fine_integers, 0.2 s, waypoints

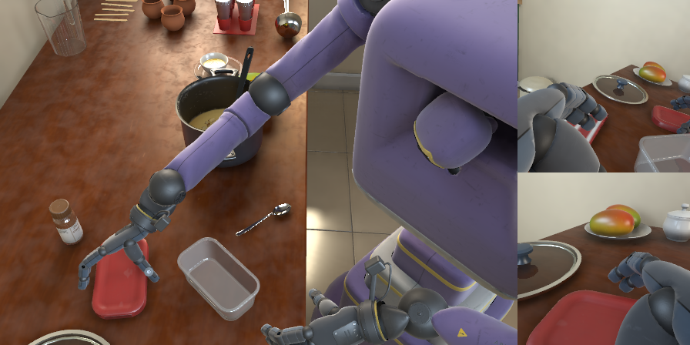R 652 -332 773, 40 50 -77, 83 -56 6, 83, tips 17 -25 96, 26 106 98, 7 106 98. L 482 -38 864, 5 -82 -57, -100 -6 0, 83, tips 17 11 104, 26 -92 107, 7 -92 107. Camera 768 208 1597, -45 -52 -73, -76 65 0
65191,-33243,77320,-23971,-13097,-9053,8260,1699,-2543,9561,2632,10598,9765,718,10598,9765,48151,-3807,86442,16986,-16058,8866,8260,1692,1125,10409,2632,-9191,10663,718,-9191,10663

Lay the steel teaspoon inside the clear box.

65045,-33294,78912,-23890,-13297,-9071,8260,1703,-2396,9660,2632,10302,9961,718,10289,9977,48151,-3788,86413,16988,-16058,8868,8260,1697,1127,10419,2632,-9234,10659,718,-9232,10659
